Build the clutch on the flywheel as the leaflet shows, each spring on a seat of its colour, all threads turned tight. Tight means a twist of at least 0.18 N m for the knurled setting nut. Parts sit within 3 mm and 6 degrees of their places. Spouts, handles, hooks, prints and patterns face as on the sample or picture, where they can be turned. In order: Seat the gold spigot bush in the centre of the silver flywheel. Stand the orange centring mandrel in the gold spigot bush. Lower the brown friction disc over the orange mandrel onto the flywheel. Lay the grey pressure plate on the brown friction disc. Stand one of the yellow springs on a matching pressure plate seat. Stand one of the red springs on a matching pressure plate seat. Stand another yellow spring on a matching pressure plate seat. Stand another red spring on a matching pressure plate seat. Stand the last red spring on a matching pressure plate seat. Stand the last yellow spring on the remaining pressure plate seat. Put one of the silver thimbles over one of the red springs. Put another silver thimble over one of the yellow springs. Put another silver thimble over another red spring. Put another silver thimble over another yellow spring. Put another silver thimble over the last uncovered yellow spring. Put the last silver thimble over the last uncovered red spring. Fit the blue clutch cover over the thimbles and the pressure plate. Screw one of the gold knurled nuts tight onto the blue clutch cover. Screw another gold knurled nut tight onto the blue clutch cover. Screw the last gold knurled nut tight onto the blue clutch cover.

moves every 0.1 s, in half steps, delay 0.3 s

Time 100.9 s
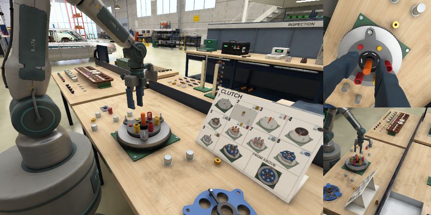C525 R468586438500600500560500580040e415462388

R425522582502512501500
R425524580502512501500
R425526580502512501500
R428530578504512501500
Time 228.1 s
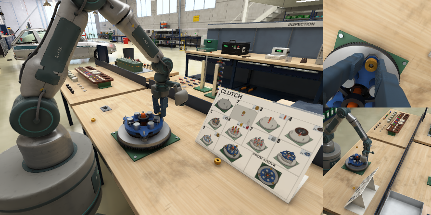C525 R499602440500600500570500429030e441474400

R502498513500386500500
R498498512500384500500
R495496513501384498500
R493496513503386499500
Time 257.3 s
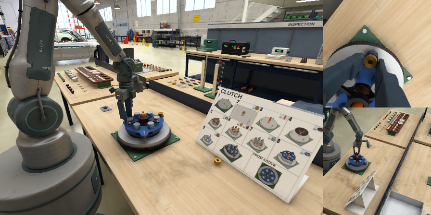C525 R454603440499600500539500592029e417464394

R510498482
R526496480
R524498485
R511498493500500500473
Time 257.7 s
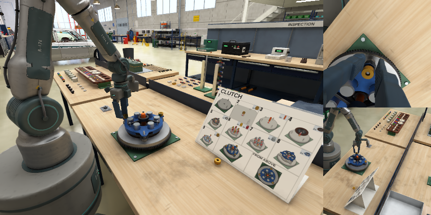C525 R449603442500600500540500592027e415464394

hold
hold
hold
R501498498500506500500
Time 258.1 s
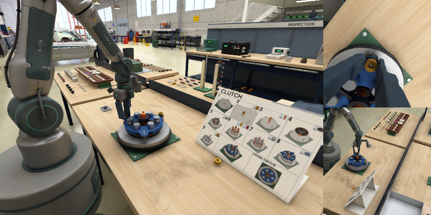C525 R453603440499600500540500592027e416464394

R503498497498530499500
R506498496498562499500
R507498492500592500500
R506496489500612500500
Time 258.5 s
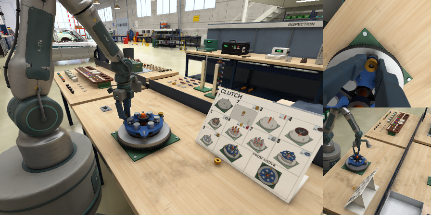C525 R453603439500600501541499591024e416464393

R507496487500622500500
R503498486498622499500
R500498487498606499500
R499498491498584499500
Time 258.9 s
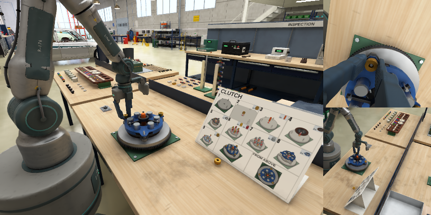C525 R454603439500600501578500563024e417464393

R498498493500550500500
R499498497500520500500
hold
hold
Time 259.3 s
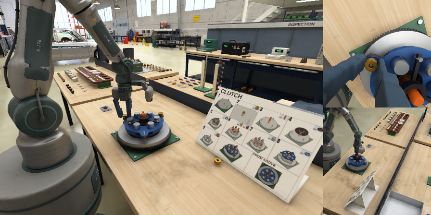C525 R455603436500600500599500483025e416464392

R499496496500534500500
R498496493502562501500
R498498493502550501500
R499498496500520500500
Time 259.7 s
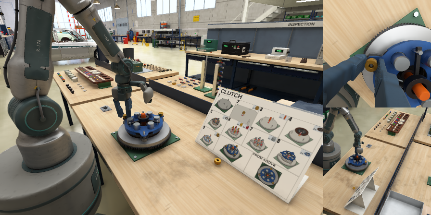C525 R455603436500600500597500475024e416463392

hold
hold
R501496498500502500510
R501496498500502500506
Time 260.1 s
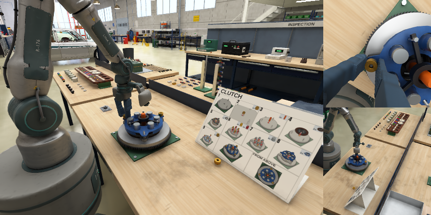C525 R455603435500600500586500448024e416463391

hold
hold
R497498497
hold
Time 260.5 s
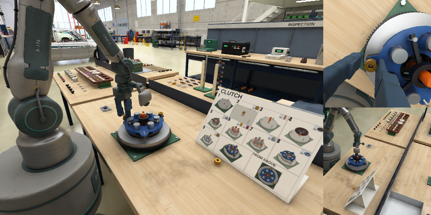C525 R455603435500600500585500448034e416463391

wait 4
R501496498
R501492496
R501480496
R504464495
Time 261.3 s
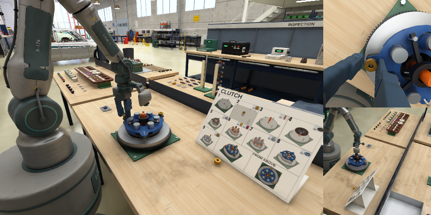C525 R455603435500600500585500447030e416463391

R517444487500502500500
R536432477500504500500
R562442463500504500500
R581464450498506499509
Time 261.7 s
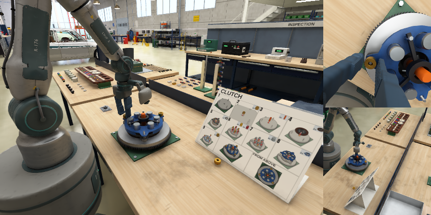C525 R455599435500600500585500447030e414462389

R592484443498506499500
R592494443499506497500
R592502443497506497500
R592508443497506497500
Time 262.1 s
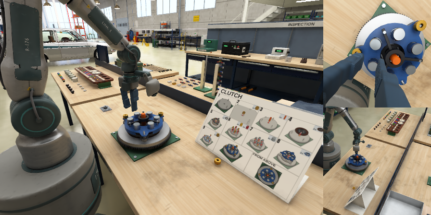C525 R467588428500600500583500445030e412461382

R593514442497506497500
R593516442499506497500
R592518443499506497500
R592520443497508497500
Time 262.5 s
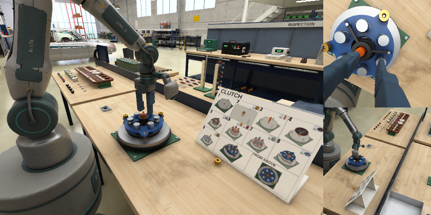C525 R486588417501600500581499441039e422463383

R591524445497508497500
R591526445497506497500
R591528445499506497500
R590528445499506497500
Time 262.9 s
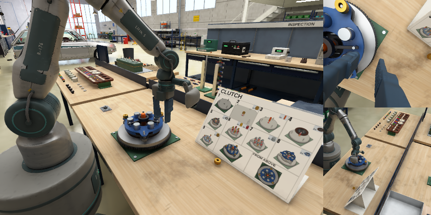C525 R503591407501600499578499438039e435467382

R589532447498506495500
R589534447498506495500
R588536448499506497500
R586538448499506497500
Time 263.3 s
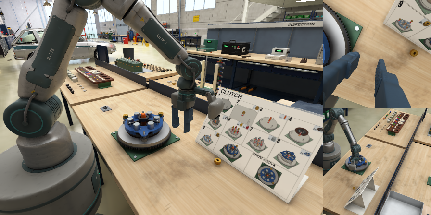C525 R525597394501600498575498434039e450475380

R583542451497506497500
R575542456
R553538470499504497500
R530530481
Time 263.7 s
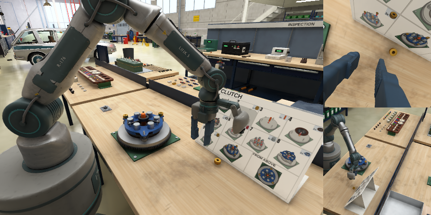C525 R543605383502600498572497431039e465485377

R511516493
hold
hold
hold
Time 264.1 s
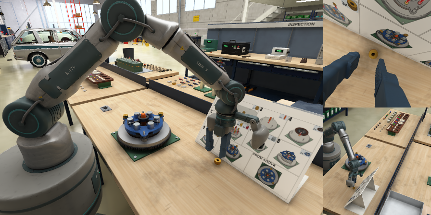C525 R555613376503600497570496429039e474495374

hold
hold
R497498503
hold
hold
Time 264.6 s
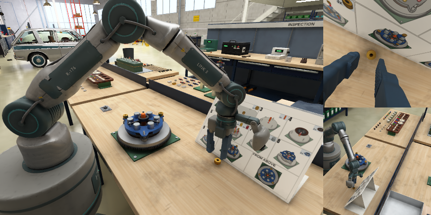C525 R556613376504600497570495429039e475495374

hold
R497506503
R497518503
R497536503
R499546502
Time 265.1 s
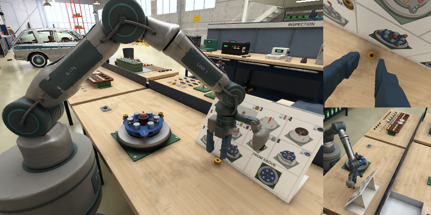C525 R556613376504600497570495429039e475495374

R497542501
R497528501
R497512501
R497504501
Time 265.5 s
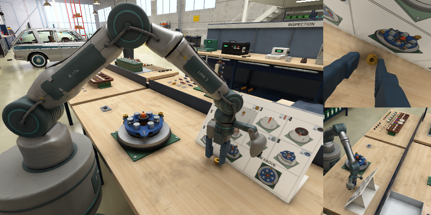C525 R556622377503600497570495429039e477499374

hold
R497496501500500500461
R497496501
hold
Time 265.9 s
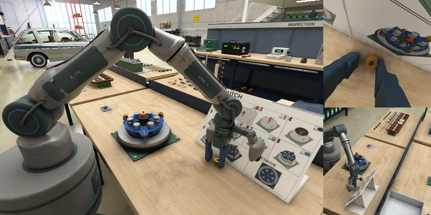C525 R556625377504600497570495429039e479501374

hold
hold
hold
hold
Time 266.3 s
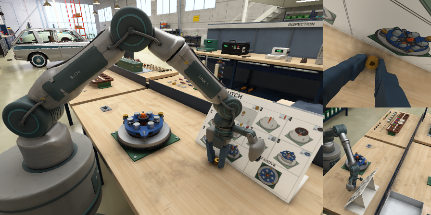C525 R556625377503600497570495429024e479501374

hold
R495484502500498500500
R488468504500492500500
R464452513501474498500
R437446522500456500500
R419444531500444500500
R412450533500438500500
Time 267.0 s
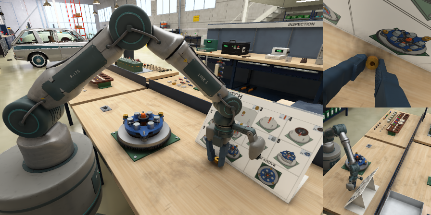C525 R555622377504600497572495430024e477499374

R410458532500436500500
R410462532499436502500
R410464532499436502500
R412464533501434503500
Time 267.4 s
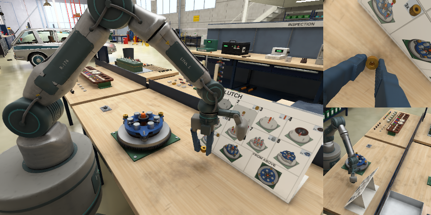C525 R540612382506600498592494461024e465485376

R410466534501434503500
R410470532502436501500
R410472532500436500500
R410472532499436502500
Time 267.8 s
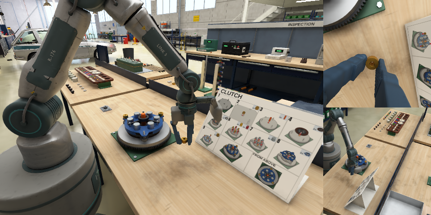C525 R522605389506600500600494507024e450474378

R412476533499436502500
R412480533501436503500
R413484531502438501500
R420490529502442501500
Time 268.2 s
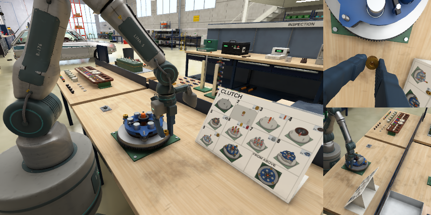C525 R503599395506600503585493552024e435467378

R442500520501458503500
R466510511501476503500
R485510505501490503500
hold
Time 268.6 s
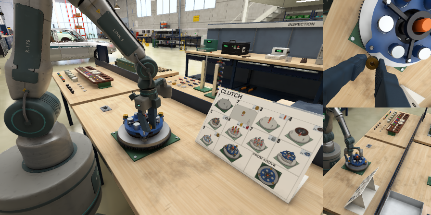C525 R486596402505600505554493584024e421462378

hold
hold
hold
hold
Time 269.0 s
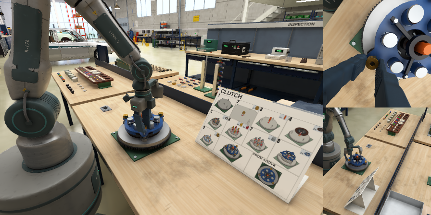C525 R481598403503600506545493589024e421462378

R501498498
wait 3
R499498497
R499502497499500497500
R500508500
R498512499
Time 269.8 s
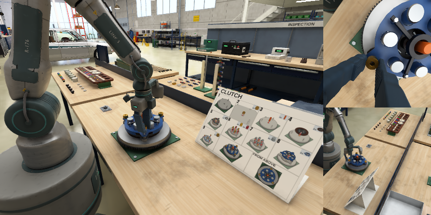C525 R482598403503600506545493589024e421462378

R498512499
R498512499
hold
hold
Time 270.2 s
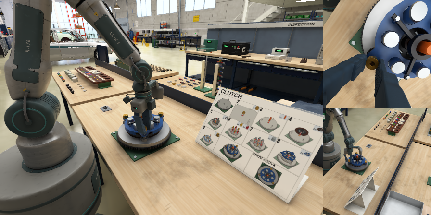C525 R482600403504600505545493589024e422463379

hold
R501498496502530501500
R500498494502564501500
R501500490500594500500
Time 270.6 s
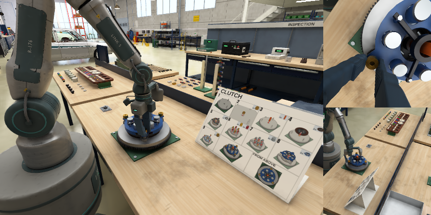C525 R482601403504600505545493589024e424463379

R500500487500608500500
R498498489500602500500
R497500490498582499510
R498500495498548499503
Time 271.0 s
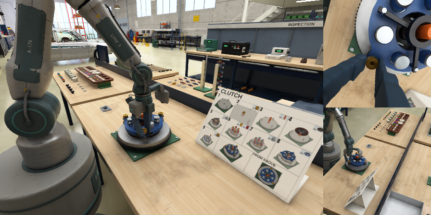C525 R482602402505600504576494565024e423463379

hold
R503496499500502506500
R508494503500500513500
R506496519500500511500
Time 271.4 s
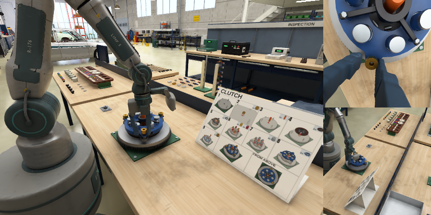C525 R483602400506600500599494512033e423463379

R501498534
R493496527
R488496509
R490496486
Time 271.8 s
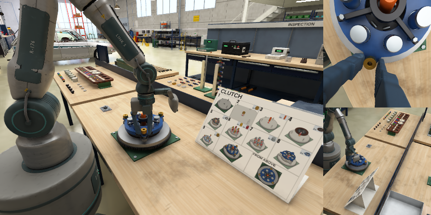C525 R483602401500600500599500511029e426464380

R494498468
R498498457
R500498458
R507498473
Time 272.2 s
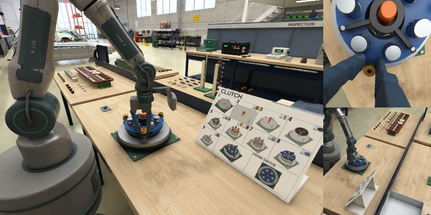C525 R482601404500600500599500511027e425464381

R512498491
R509500516
R501500532
R500498542
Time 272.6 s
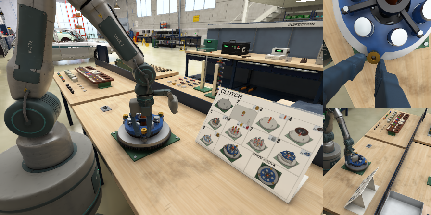C525 R483601397500600501599500511027e425463378

R498498542
R493498527
R488498509
R491496484
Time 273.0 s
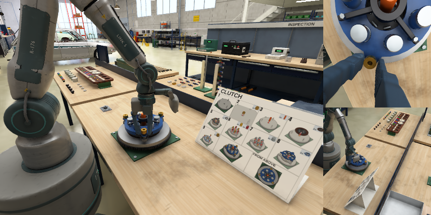C525 R483602401499600500599501512029e427464381

R495496466
R498498459
R501498460
R507498475
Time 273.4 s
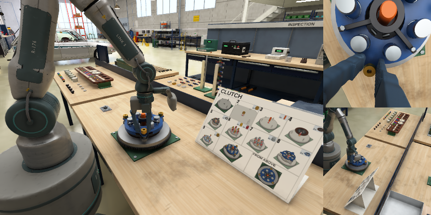C525 R482602404500600500599500511027e426464381

R512498491
R510498514
R503500533
R500498542
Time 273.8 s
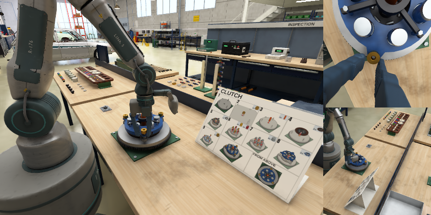C525 R483602397500600501599500511027e425464378

R498498542
R493498527
R488496509
R490496486
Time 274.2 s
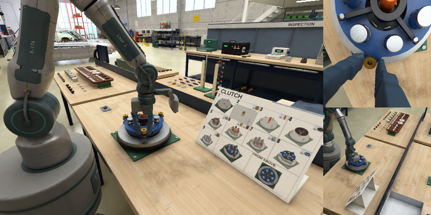C525 R483602401499600500599501512029e427464381

R494498468
R498498457
R500498458
R507498473
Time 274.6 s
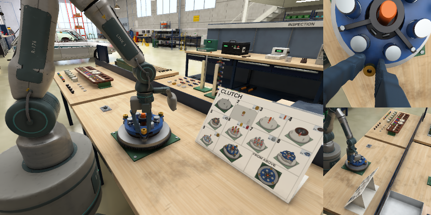C525 R482602404500600500599500512027e426464381

R511500493
R511500517
R501498532
R498496542
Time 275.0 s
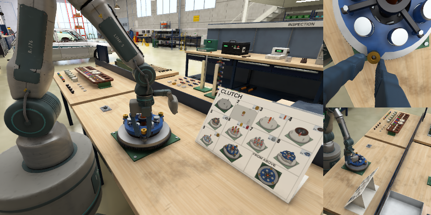C525 R483602396500600501599500511027e425464378

R498498542
R493498527
R488498509
R490496486
